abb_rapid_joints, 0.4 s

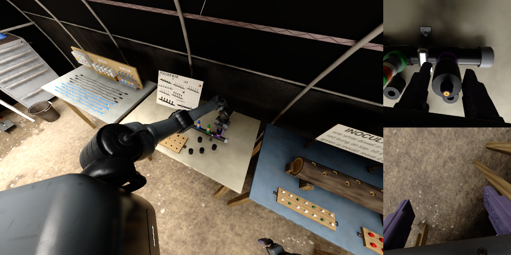R joints 7 -2 -10 92 -2 -99 12, 469 -163 926, 0 0 -100, 0 100 0, 94. L joints 39 34 -3 39 -76 -61 -90, 528 510 934, 0 0 -100, 59 -81 0, 43. Torso joints 596. Base. Head 73 55. Camera 181 69 1719, 16 55 -82, 96 -29 0
T_ROB_R: MoveAbsJ [7.3,-1.6,-10.4,91.7,-1.7,-99.2,12.2], vmax, fine, tool0;
T_ROB_R: g_MoveTo 94.0;
T_ROB_L: MoveAbsJ [39.1,34.4,-2.9,38.9,-76.3,-61.1,-90.5], vmax, fine, tool0;
T_ROB_L: g_MoveTo 43.3;
Set_torso [596.3];
Set_base [0.0,0.0,0.0];
Set_head [73.4,54.9];

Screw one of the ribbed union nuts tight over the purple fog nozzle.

T_ROB_L: MoveAbsJ [35.5,29.5,12.0,42.2,-72.5,-73.3,-49.0], vmax, fine, tool0;
Set_base [-0.1,0.1,0.0];
